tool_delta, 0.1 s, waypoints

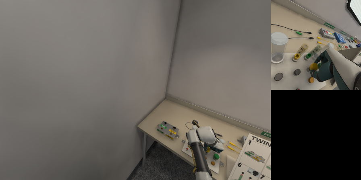R 474 656 379, 0 100 0, 98 0 19, 11, tips 16 29 124, 15 67 125, 6 44 64, -10 41 57, -21 41 52. Base. Camera 719, 0 49 87, 100 0 0

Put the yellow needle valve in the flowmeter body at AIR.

R513472462500500486489t500512496i502489497m500501499r500502499l500501499 B500500500
